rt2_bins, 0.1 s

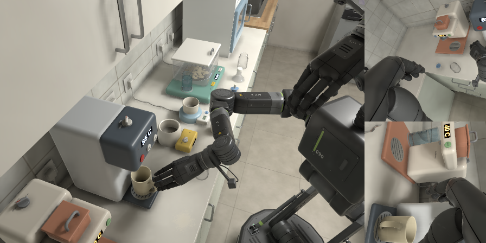R 616 -167 1100, 30 -56 -77, 94 30 14, 96, tips 15 -12 123, 21 106 124, 4 107 126, -13 107 122, -27 101 104. L 368 38 1518, 0 0 -100, -100 0 0, 96, tips 15 12 123, 21 -106 124, 4 -106 125, -13 -107 122, -28 -104 102. Camera 808 333 1878, -30 -66 -69, -91 41 0

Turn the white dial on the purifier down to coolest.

0 126 128 148 135 121 121 0 128 128 128 128 128 128 128 128 128 128 128 128 128 128 128 128 128 128 128 128 128 0 128 128 128 128 128 128 128 128 128 128 128 128 128 128 128
